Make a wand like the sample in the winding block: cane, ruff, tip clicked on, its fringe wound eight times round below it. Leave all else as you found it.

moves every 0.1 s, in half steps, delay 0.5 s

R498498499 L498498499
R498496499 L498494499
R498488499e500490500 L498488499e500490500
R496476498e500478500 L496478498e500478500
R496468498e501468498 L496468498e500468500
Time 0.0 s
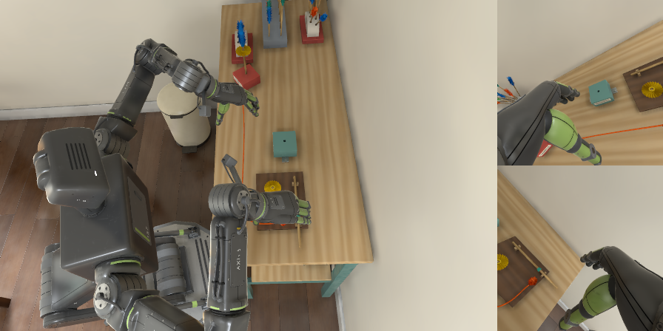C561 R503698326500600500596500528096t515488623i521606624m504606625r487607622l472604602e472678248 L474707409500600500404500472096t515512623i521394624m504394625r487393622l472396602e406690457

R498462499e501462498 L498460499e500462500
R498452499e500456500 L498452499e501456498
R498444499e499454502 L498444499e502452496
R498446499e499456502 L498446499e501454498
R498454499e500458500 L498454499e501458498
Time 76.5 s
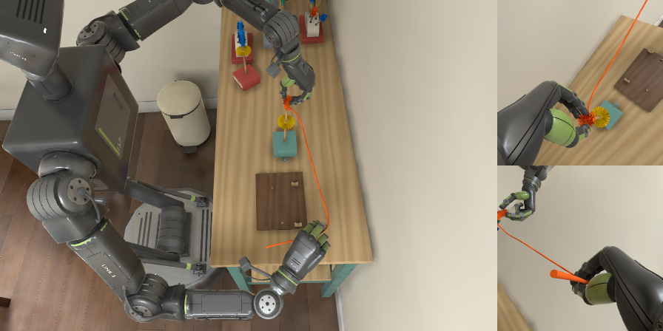C561 R528711323557544570528410534000t515543624i523549625m506548625r490543556l478542551e422714280 L514690412466594506408466517013t514469624i523442625m506439625r490459557l478459551e455638470

R499498506 L491502502502394502500e516494462
R497496505 L492502500502392502500t505483495i500503499r500499500e517494459
R497496505 L490502498500392502500e514498464
R497498505 L491502496500394502500t511483495i500501500
R497496505 L491502494500402502500
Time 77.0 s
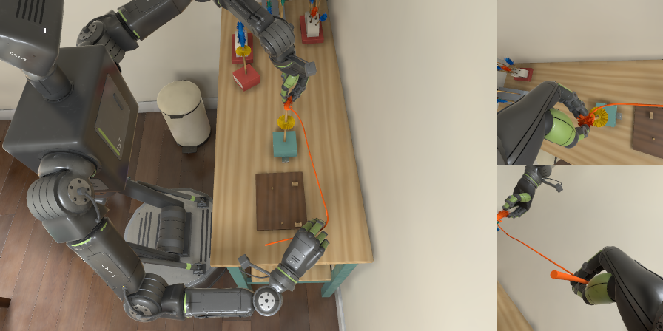C561 R527711324557544570528410534000t515543624i523549625m506548625r490543556l478542551e421714280 L514690412478594475436466431013t513469624i523443624m506439625r490458556l478458551e456633465

L493502494500438502500t509485496m499512495
L495504497498478502500
hold
Lt509486496i499501500m499511495
L499502496498500502500t508487496m499510496
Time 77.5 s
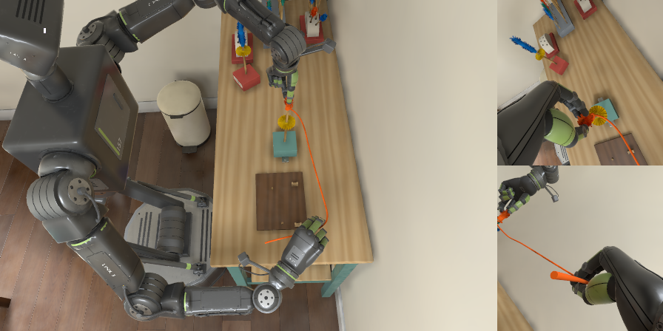C561 R527711326557544570528410534000t515543624i523549625m506548625r490543556l478542551e421715281 L514690413510594468524467409012t511468624i524443624m507438625r490457556l478458551e460631457

R500498498 L501502494t507488497i499501500
R501498494 Lt505491498i499501500m500507498
L499502494t501497499i500501500m500502499
Lt499501500i500499500m500499500
Lt499503500i500497500m500497500
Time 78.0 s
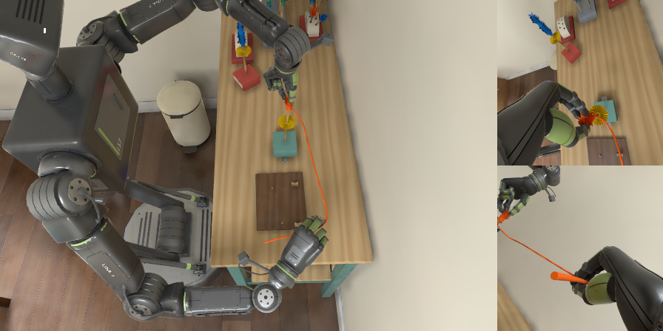C561 R527711326557544570528410534000t515543624i523549625m506548625r490543556l478542551e421715281 L513690413515594470540467415013t514469624i524443624m506439625r490457556l478458551e460632455

L499502496t500505500i500495500m500495500
Lt501509500i500488500m501490500r500501502l501502502
Lt501507500i500489500m501492500r500502506l501503503
Lt501504500m500495500r500501504l500501504
Li500498500m500499500r500501503l500501503
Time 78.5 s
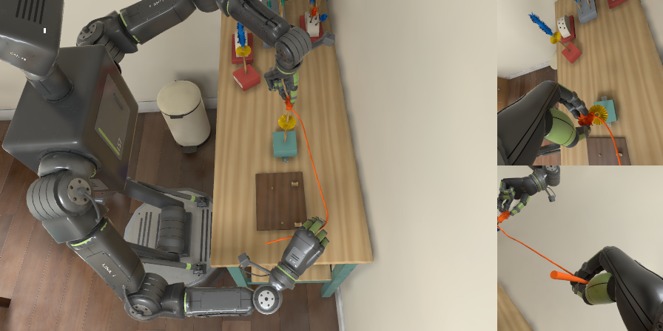C561 R527711325557544570528410534000t515543624i523549625m506548625r490543556l478542551e421714281 L514690413515594470541467415015t514470624i524441625m506438625r490457556l478458551e461632454

R498498502 Lr500500502
Lt500499500l500500502
L498496502r500500502l501500502e499492496
L498494502500508500500r500500502e497484493
L500488502500546500500r500500502l501500502e494480501
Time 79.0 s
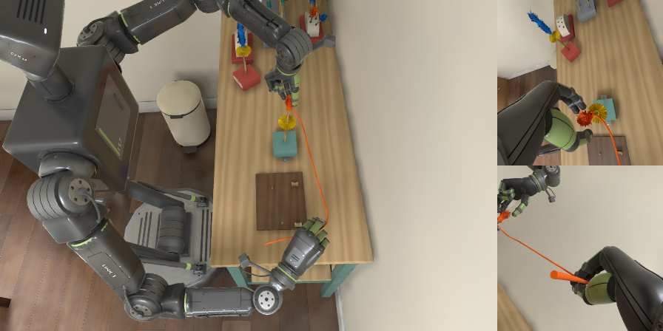C561 R527711325557544570528410534000t515543624i523549625m506548625r490543556l478542551e421714281 L514690412515594470540466415035t515478624i524429625m506428625r490459561l478460555e461633454

L502484502498584500500r500500502e491484514
L504488503498602500500l500500502e489492524
R498498502 L504494501498606500500e490500527
L502498500500606500500r500501501
R498498502 L502500500500606500500
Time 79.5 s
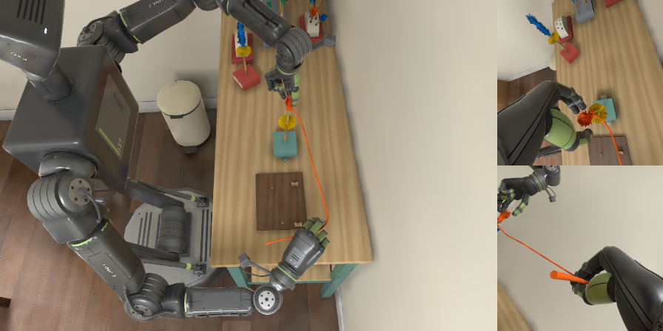C561 R527711325557544570528410534000t515543624i523549625m506548625r490543556l478542551e421714281 L514690412514594469538466414034t515478624i524429625m506428625r490459563l479461557e460631454

L500500498498606500500
R498498502 L501498496498608500500
R498498502 L499498496500608500500
L499498496500606500500e497518516
L497498495498606500500
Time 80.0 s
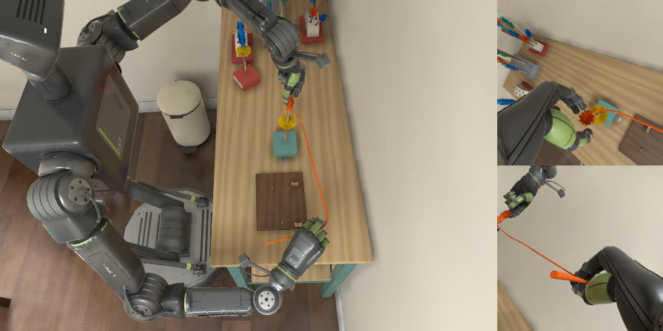C561 R527711325557544570528410534000t515543624i523549625m506548625r490543556l478542551e421714281 L514688412481594472447466422034t515478624i524429625m506428625r490460566l479461560e457629461

R498500502 L495498497498606500500
L495498497498606500500
L495498497498606500500e507520493
L492506498500606500500
L492512498500608498500t500497500i500503500m500503500
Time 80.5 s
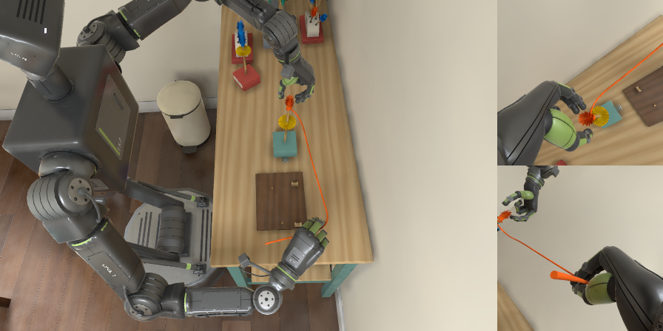C561 R527711325557544570528410534000t515543624i523549625m506548625r490543556l478542551e421715281 L514688411465594502406465504034t515478624i524429625m506428625r490460566l479461560e455634468

R498498500 L492510498498608500500t500496499i500501500m500502499
L494502501498600500500t500496500i500503500m500504500e519514469
L496498501500562500500t500498500m500501500
L496498501500522500500t500496500m500502500r500500499l500500499
Lt500497500i500503500m500504500r500499500l501500500
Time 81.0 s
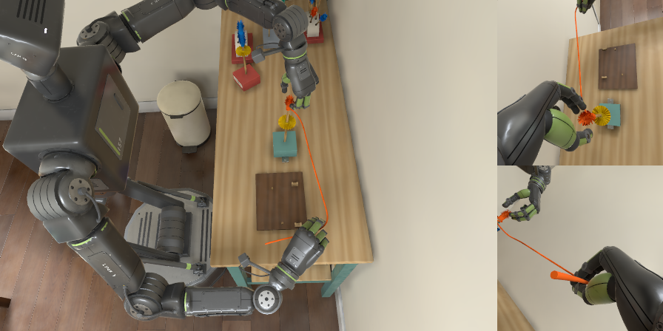C561 R527712325557544570528410534000t515543624i523549625m506548625r490543556l478542551e421715281 L514689411483594530453465581034t515477624i524429625m506428625r490460566l479461560e457640468

Lt500497500i500503500
Lt500497500i500504500m500504500r500500501
Lt500497500i500504500m500505500
Lt500497500
Lt499500500i500499500m500501500
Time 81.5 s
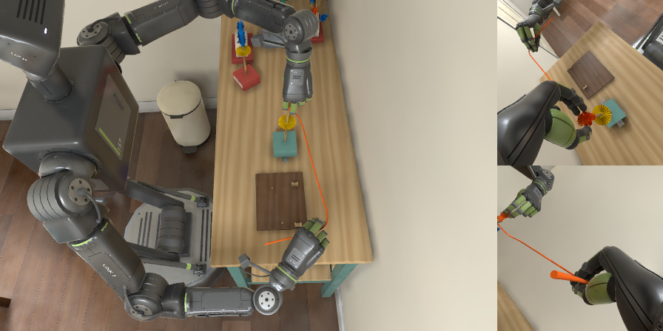C561 R527712325557544570528410534000t515543624i523549625m506548625r490543556l478542551e421715281 L514690411502594534506466594026t515473624i524432625m506432625r490460566l479461560e460644463

Lt500493498i500501499m500502498r500500498l500500499
Lt501486495i499504498m500505497r500500497l500500497
Lt501484495i499506499m500508497
Li499506499r500500497l501500497
Lt501488496m499509496r500500497l501500497
L497500504500492500500t501487496i499507498m499510496
